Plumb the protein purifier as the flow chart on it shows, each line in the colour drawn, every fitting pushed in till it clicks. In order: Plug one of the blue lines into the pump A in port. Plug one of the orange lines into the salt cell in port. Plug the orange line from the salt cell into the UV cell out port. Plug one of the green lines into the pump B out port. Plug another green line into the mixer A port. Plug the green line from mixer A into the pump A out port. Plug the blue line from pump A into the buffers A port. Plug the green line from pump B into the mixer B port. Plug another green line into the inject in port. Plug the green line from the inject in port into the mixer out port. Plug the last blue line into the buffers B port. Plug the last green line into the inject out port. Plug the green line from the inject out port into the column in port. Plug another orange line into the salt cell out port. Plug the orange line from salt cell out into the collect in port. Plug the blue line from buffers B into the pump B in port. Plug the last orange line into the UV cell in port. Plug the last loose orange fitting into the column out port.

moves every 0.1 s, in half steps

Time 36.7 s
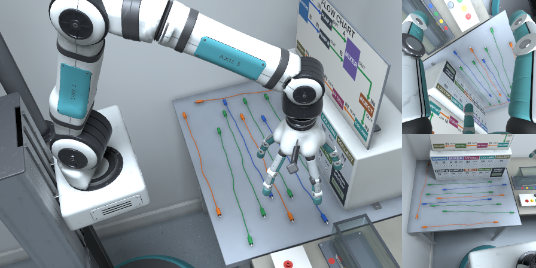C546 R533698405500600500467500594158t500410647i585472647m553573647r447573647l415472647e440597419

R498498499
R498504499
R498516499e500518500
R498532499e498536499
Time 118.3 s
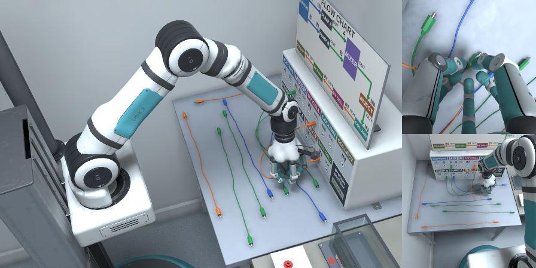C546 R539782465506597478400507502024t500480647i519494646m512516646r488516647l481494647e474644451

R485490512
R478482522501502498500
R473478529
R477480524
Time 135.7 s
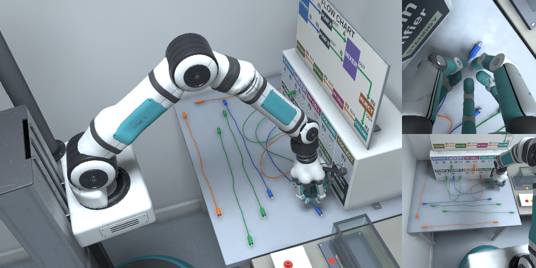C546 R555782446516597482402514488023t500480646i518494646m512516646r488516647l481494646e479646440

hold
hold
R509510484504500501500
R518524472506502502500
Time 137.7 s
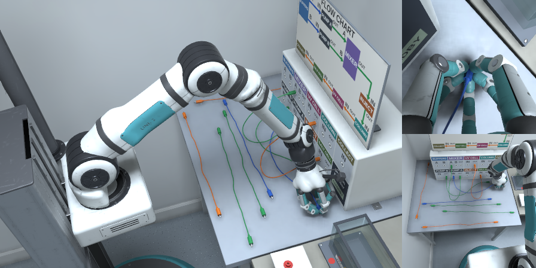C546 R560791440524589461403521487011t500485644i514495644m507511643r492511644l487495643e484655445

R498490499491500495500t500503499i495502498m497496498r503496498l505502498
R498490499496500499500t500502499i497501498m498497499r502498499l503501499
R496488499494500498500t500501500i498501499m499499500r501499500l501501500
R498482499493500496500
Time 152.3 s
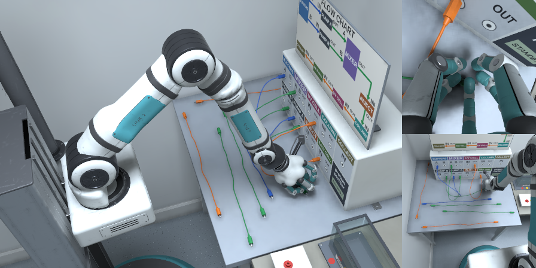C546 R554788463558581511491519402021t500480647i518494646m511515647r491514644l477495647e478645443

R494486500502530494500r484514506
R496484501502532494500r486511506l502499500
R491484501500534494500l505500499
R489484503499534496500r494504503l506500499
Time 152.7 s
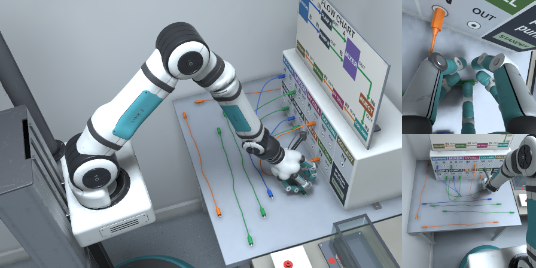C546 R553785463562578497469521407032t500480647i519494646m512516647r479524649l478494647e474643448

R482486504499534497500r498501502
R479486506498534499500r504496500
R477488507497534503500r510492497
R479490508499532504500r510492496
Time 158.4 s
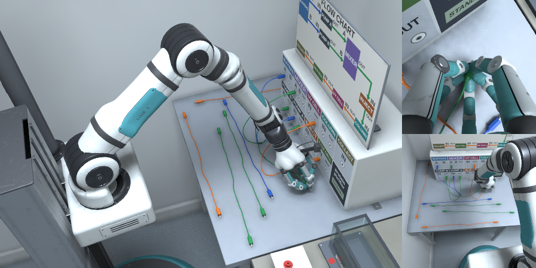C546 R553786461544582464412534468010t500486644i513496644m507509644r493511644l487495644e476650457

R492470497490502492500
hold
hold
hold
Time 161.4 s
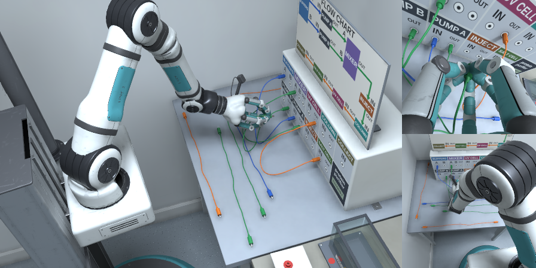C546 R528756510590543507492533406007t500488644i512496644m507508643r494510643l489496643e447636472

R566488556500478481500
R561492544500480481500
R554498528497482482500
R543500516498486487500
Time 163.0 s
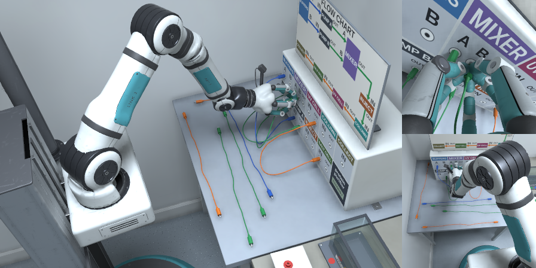C546 R550755524591534524515529405007t500488644i512497644m507508643r494510643l488496643e459644472

Rt500517489m485480482r514480482
R504498499
hold
R504498499501500498500t500520486i472509477m482477477r516476477l528510477
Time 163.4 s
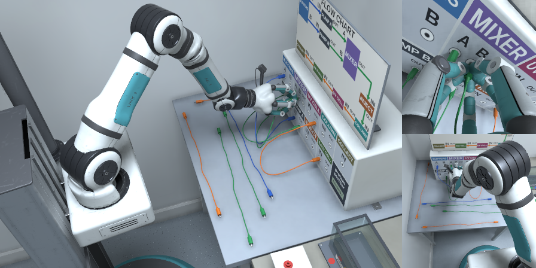C546 R550755524591534525515529405007t500488644i512497644m507508643r494510643l488496643e459644472

R504498499503498491500t500525481i467510469m479472469r519471470l533512469
R504500499505498485500t500525480i466511467m479472467r520471468l534512467
R506502500504500480500t500525480
R508502501504500480500m478472467
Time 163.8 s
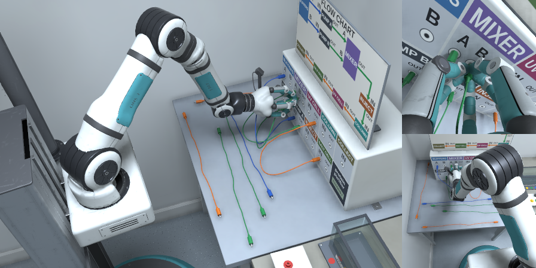C546 R550755524594523526519529406006t500488643i511497643m507508643r495510643l489496643e461648475

R510500501504500487500
R514496503
R518496504
R520496504
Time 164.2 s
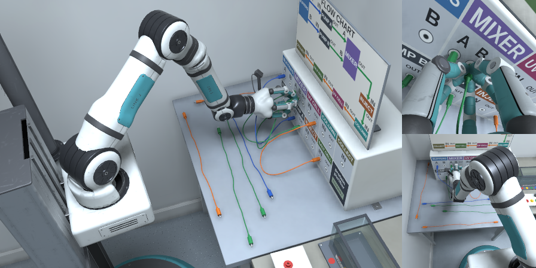C546 R551756524594520526520530407006t500489643i511497643m507508643r495510642l489496643e462651476

R523498506
R525498506
hold
R520500503
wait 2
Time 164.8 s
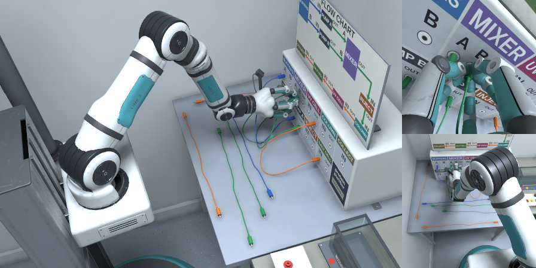C546 R552755524594519526520530407006t500489643i511497643m507508643r495509642l489496642e463652476

R510498501
R503498499t500519486i473509477m483477477r515477478l527509478
R501498498t500507496i490503494m493491494r506491494l510503494
R501498498t500500499i500501500m499500500r500499500l500501500
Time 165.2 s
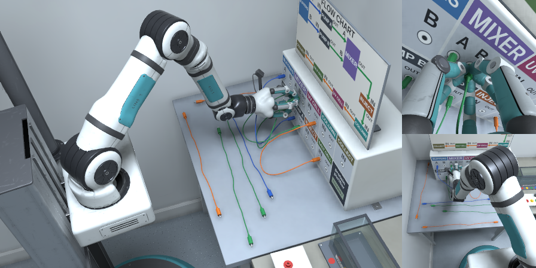C546 R551756524595519526520530407007t500488643i512496644m507508643r495510642l489496643e462651476

R501496498t500500499i500501500m499500500r500501500l500501500
R501498498t500501499i499501499m499500499r500500499
R499498497m499499499r501499499l502501499
R497498497r501498499
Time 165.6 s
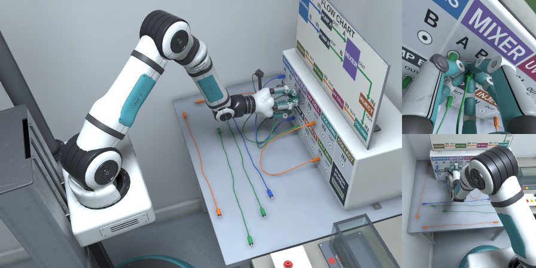C546 R551755524595519526520530407011t500486644i513496644m508510644r494511643l487496644e462651476

R493498496t500502499
R487498494t500501499i499500499m499500499r501499499l501500499
R480496491t500499499i501500498m500501498r500500498l499500498
R475496492
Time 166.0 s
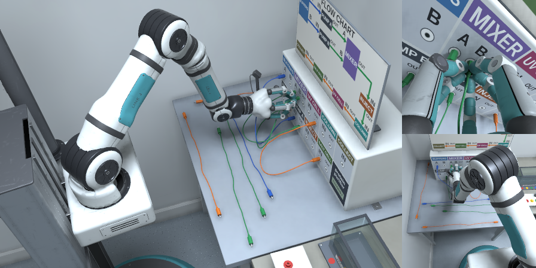C546 R548755523595519526520530407011t500485643i514496643m508510643r494511642l487495642e461650476

R481494494499500504500t500499499r499501499
R489492496495502509500t500497502i504499502m503504502r497503502l496499502
R489488494492504516500t500495503i505498504m504506504r495505504l495498504
R485484495490504524500t500494503i506498504m504506504r495505504l494498504
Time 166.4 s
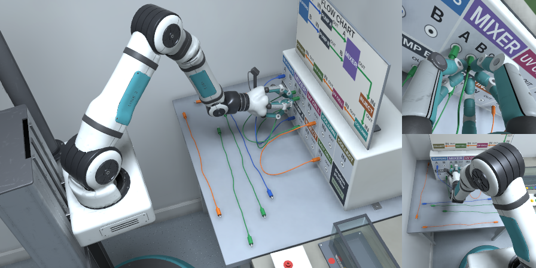C546 R546754522593529523515528405020t500482645i518495645m511514645r490515644l483494645e458646475

R479482493489502532500m502505502r496504503
R475482492491500535500t500497501i503499501m501503501l497499501
R468484494491494533500
R463490498492488529500
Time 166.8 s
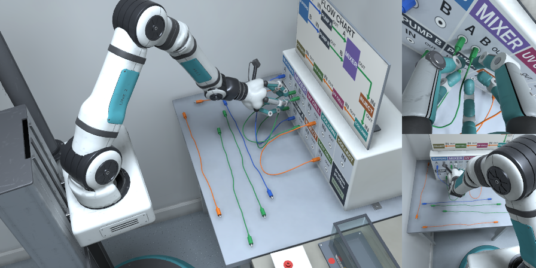C546 R539752522582552523512524404028t500478646i521493647m513518646r488518646l479493646e451635467

R453498501490482524500
R448504504485474520500
R444508504484470518500
R443508506484470516500
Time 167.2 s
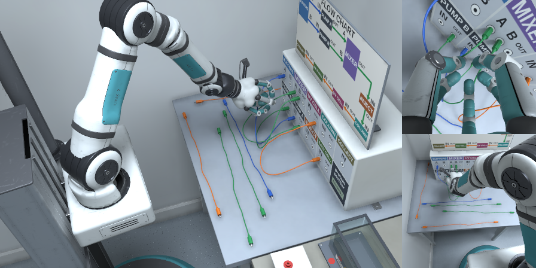C546 R527754523568566531527516405028t500478646i521493647m513518646r487518646l479493646e446629461

R443510506485468514500
R444510509485468512500
R449514513485468512500
R458518520485468514500
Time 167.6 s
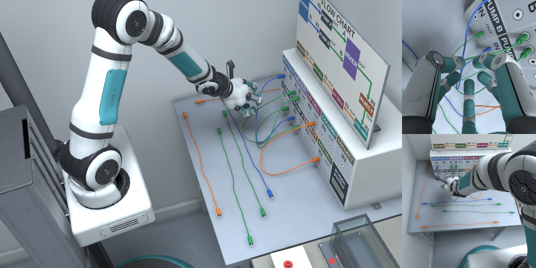C546 R515757527553576537549508413028t500478646i521493647m513518646r487518646l479493646e443626459

R467524529485468512500
R473528537488468511500t500501500i498500500m499499500r501499500l501500500
R477532539487466513500t500502499i496501498m498497499r502497499l502501499
R479532537485466512500t500508496i488504493m493490494r507490494l511504494
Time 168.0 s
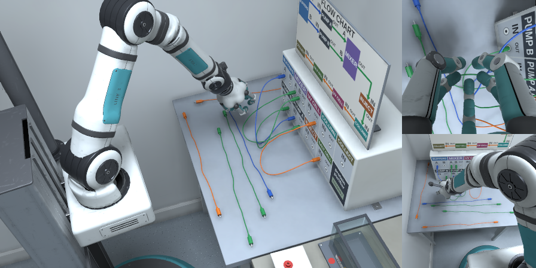C546 R510763534539583540566505425026t500478646i520494646m512517646r488517646l480493646e446629463

R476528534486466510500t500502500i499500500m500499500r500499500l501501500
R471524530487466508500t500504498i494502497m497495497r503495497l506502497
R468524525487466508500t500508496i489504494m493491494r507491494l511503494
R466524520487466508500t500498501i503499502m502503502r498502502l497499502
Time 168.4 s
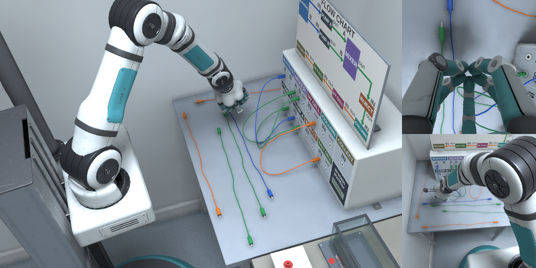C546 R503771542521590537585503447008t500487642i510497641m506509642r494509642l490496641e449634468

R466522518487466508500t500501500i499500500m499499500r501499500l501500500
R467522516487466508500t500494504i509498505m505507505r495507505l492498505
R472524514487466508500
R475524513487468508500
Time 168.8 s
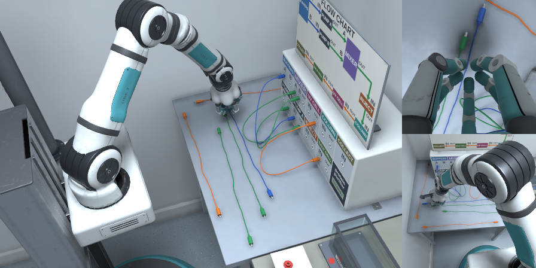C546 R496777545506595531595504470021t500481646i518495646m511515646r489515646l483494646e451639473

R482524509487470508500r498502501
R491522503487474506500i501499500
R498516499492480506500
R498510499494488504500
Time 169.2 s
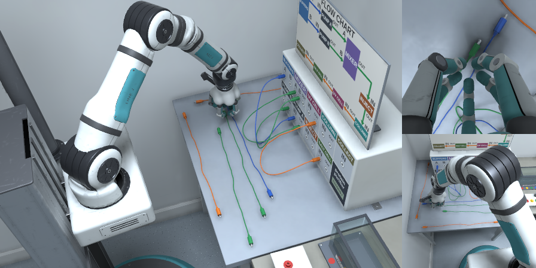C546 R494782546497597523599507487024t500480647i519494646m512516647r488516647l482494647e453644477

R499504497497494501500
hold
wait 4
R501496498
hold
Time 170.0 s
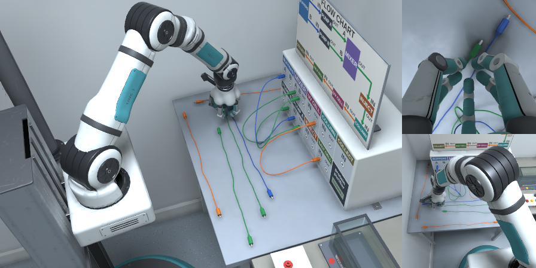C546 R494782546496597522599507488024t500480647i519494646m512516647r488516647l482494647e454645478

hold
hold
R497514516500498500500
R494528532500494500500
R492532529
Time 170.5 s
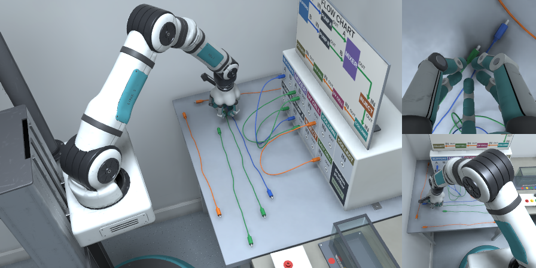C546 R493785550495597522599507490024t500480647i519494646m512516647r488516647l482494647e455649481

R495528515
R496520505500500500500
R498514499
R499510497
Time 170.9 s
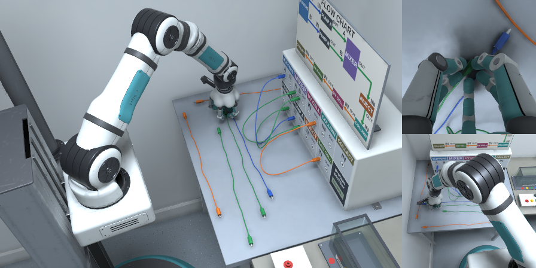C546 R493791552495598521599507491024t500480647i519494646m512516647r488516647l482494647e456653484

R499508497
R497506501
R496506505
R496504507i502500502
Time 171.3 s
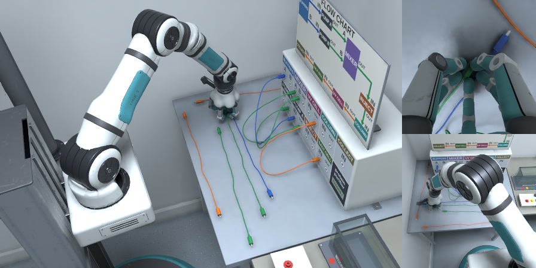C546 R492791554495597522599507491024t500480647i517494645m512516647r488516647l482494647e456654484

R496504505502500501500t500502500m499498500r502498500l501501500
R496502499513500504500t500502499i501500500m498497499r502498499l502501499
R498502493525500506500t500506497i495502497m495493496r505494497l507502497
R499502491530500506500t500506497i492503496m494492495r505493496l508502496
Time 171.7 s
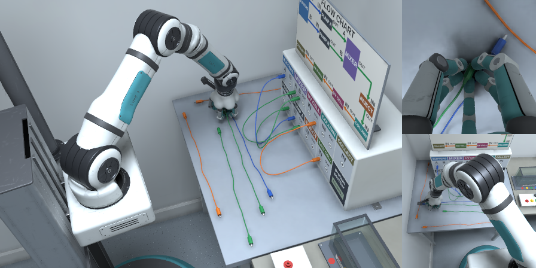C546 R492792554493595531599510492017t500483646i518494646m510513646r491513646l484495645e457654483

R501500492530500506500i494502497m496495496r503495497l506502497
R501496492523500506500t500504499i493502497m497495497r503494497l506503497
R500492494518500504500t500504498m497496497r503495497l506502497
R499490497512500502500r504496497
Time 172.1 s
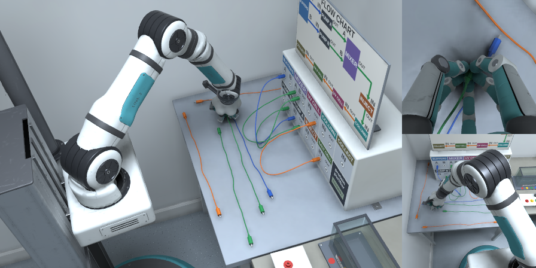C546 R492791554489587547599515494010t500486645i514495644m508510644r493509644l488496644e460653480

R499490497l504502498
R501486496504500499500
R501482496506500500500i498501499
R501472496512500502500l504501498
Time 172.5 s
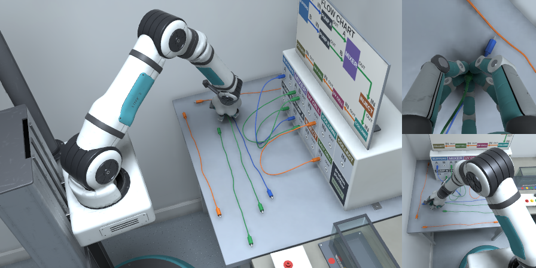C546 R492789554489585551599516494009t500486644i513495644m507510643r494510644l488496644e460651478

R499464496515500505500m496496498r502497498
R499472496511500504500
Ri498502499m496496497
hold
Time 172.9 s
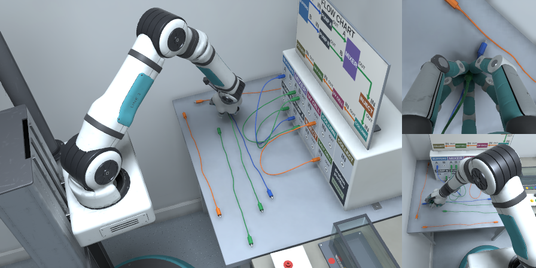C546 R493784554487581557598518496009t500486644i514496644m507510644r493510644l488496644e461649475

hold
Ri497500499
Rt500504498
R497498497r503498498
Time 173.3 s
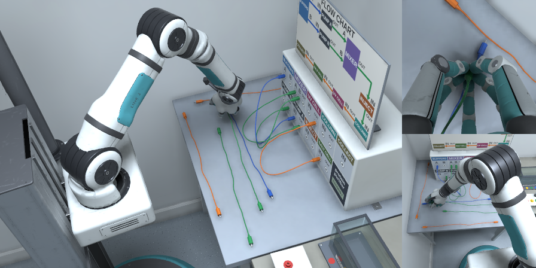C546 R493784554487581557598518496009t500486644i514496644m507510644r493509644l488496644e461649475

R497498495i497500498
R497498497
R499498497
hold
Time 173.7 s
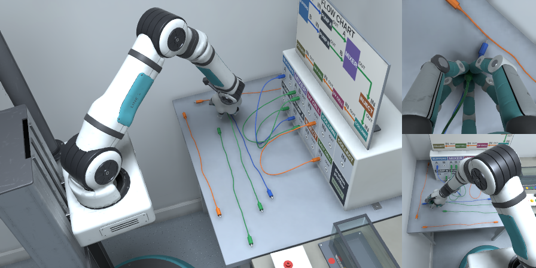C546 R492784553487581557598518496009t500486644i514496644m507510644r493509644l488496644e461649475

hold
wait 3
R499492496499504497500t500506496i495501497m495492495r505496497l507501496
R501484492495508496500t500513492i485504491m490485488r510488490l516504490
R505472485491514491500t500518487i478507485m486479481r514482483l523506483
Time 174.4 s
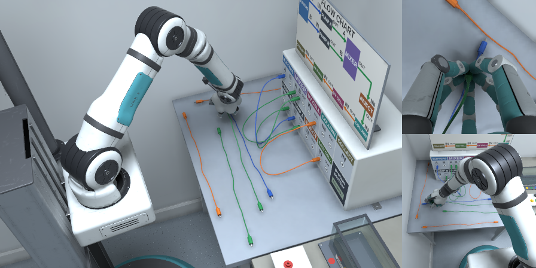C546 R493783553490582556598517492008t500487644i513495643m507510643r494509643l490496643e459647475

R510462476487520487500t500518488m485479481l521507484
R516454470486526485500
R524452466489530482500r514484485
R528460461491532482500
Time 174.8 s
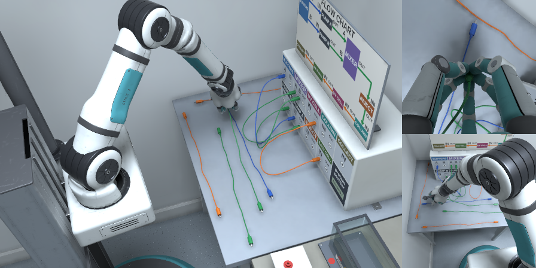C546 R497774547510587549596504473006t500488643i512496643m507509643r494508643l490496643e452637470

R527472452491534484500
R527486444491534484500
R527496437493534483500
R526500435495532484500
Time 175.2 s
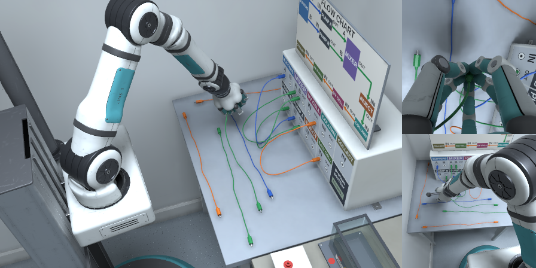C546 R504770535531587538586491449006t500488643i512496643m507509643r494508643l490496643e447632466

R523502436497532484500
R525502437499532483500t500516489i477507483r514481483l522508483
R528500434502532482500
R530500430504532480500
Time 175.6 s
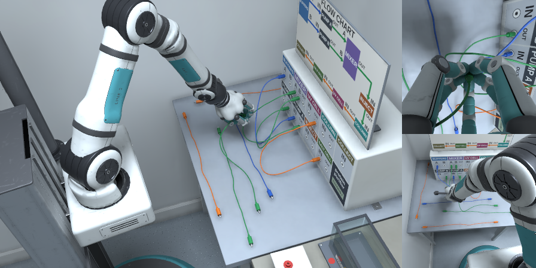C546 R511770521550582528570481431006t500488643i512496643m507509643r494508643l490497643e446631464

R530500428507532479500
R533504433509532480500
R537508441511530478500
R542514455514528477500
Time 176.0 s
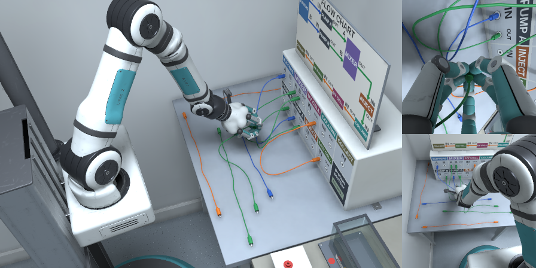C546 R519771507567572519548477415006t500488643i512496643m507509643r494508643l490497643e450633465

R548520470518524477500
R552524482522522478500
R554528490524520478500
R554530495527516477500
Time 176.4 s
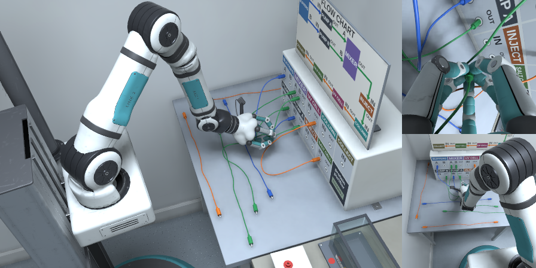C546 R531776503581557516529485406006t500488643i512496643m507509643r494508643l490497643e459643471

R554530495528514478500
R550526496530512478500
R545522498530510478500
R540516501532506479500
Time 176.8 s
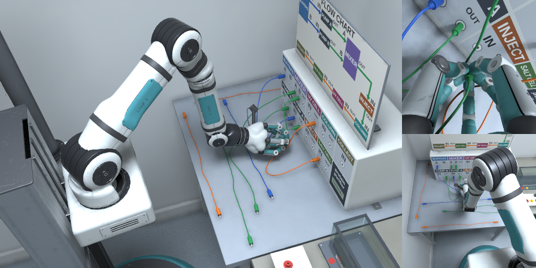C546 R543782503590539519519503402006t500488643i512496643m507509643r494508643l490497643e469658475

R535512501534504482500
R529508501531502483500
R522504503528500484500
R516502501523500487500
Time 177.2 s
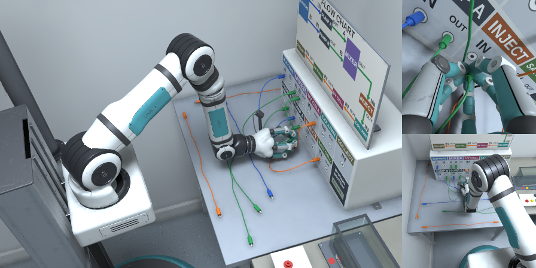C546 R550783504595521524519524405006t500488643i512496643m507509643r494508643l490497643e476670476

R511502499516500491500
R506500500
R501498498503498499500
hold
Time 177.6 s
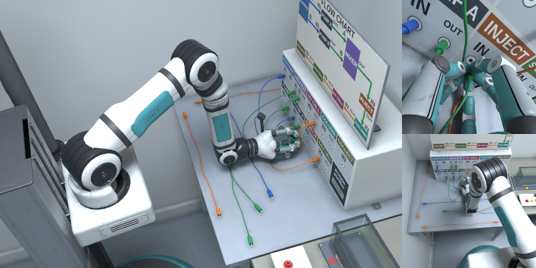C546 R552784504595516526521530407006t500488643i512496643m507509643r494508643l490497643e477674476

R499498497
hold
hold
hold
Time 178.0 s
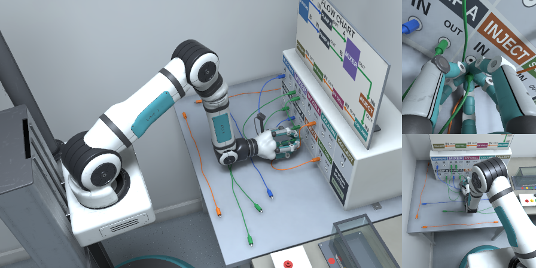C546 R552784504595516527521530407006t500488643i512496643m507509643r494508643l490497643e477674476

R501498498
hold
hold
R506496500502502501500
